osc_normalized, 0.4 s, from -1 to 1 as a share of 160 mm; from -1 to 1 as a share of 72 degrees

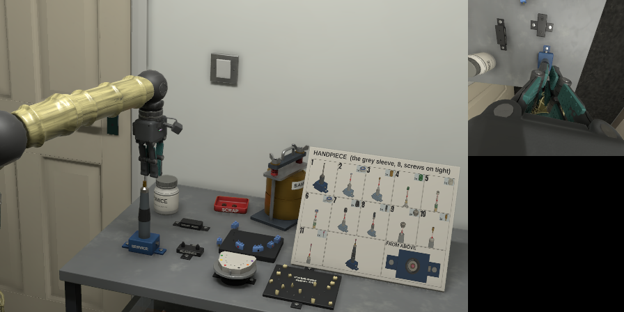R 643 -228 249, 2 1 -100, -57 -82 -2, 6. Base. Camera 562 -1902 896, 17 93 -34, 99 -16 5

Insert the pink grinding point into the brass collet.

[0.005, 0.000, 0.012, 0.003, 0.001, 0.001, 0.65, 0.000, 0.000, 0.000]
